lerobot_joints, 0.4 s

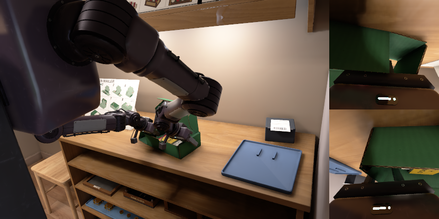R joints 47 21 -87 68 -22 -64 111, 587 -122 837, 59 -29 -76, 28 95 -14, 42. L joints 11 -1 -18 66 5 -32 5, 629 91 832, 70 -12 -70, 16 99 -1, 4. Torso joints 867. Base. Camera -259 -533 1368, 79 50 -35, 49 -86 -12
{"right_j1.pos": 47.4, "right_j2.pos": 20.8, "right_j3.pos": -86.6, "right_j4.pos": 68.5, "right_j5.pos": -21.6, "right_j6.pos": -63.5, "right_j7.pos": 111.1, "right_grip.pos": 38, "left_j1.pos": 11.5, "left_j2.pos": -1.2, "left_j3.pos": -18.1, "left_j4.pos": 66.1, "left_j5.pos": 4.8, "left_j6.pos": -32.4, "left_j7.pos": 5.3, "left_grip.pos": 3, "t1.pos": 867.2, "forward.pos": 0.0, "left.pos": 0.0, "turn_left.pos": 0.0}

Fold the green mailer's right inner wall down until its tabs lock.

{"right_j1.pos": 47.4, "right_j2.pos": 21.8, "right_j3.pos": -86.6, "right_j4.pos": 69.0, "right_j5.pos": -21.5, "right_j6.pos": -63.1, "right_j7.pos": 110.9, "right_grip.pos": 29, "left_j1.pos": 12.1, "left_j2.pos": -1.6, "left_j3.pos": -18.7, "left_j4.pos": 64.3, "left_j5.pos": 6.2, "left_j6.pos": -31.8, "left_j7.pos": 5.2, "left_grip.pos": 0, "t1.pos": 866.7, "forward.pos": 0.1, "left.pos": 0.0, "turn_left.pos": 0.0}
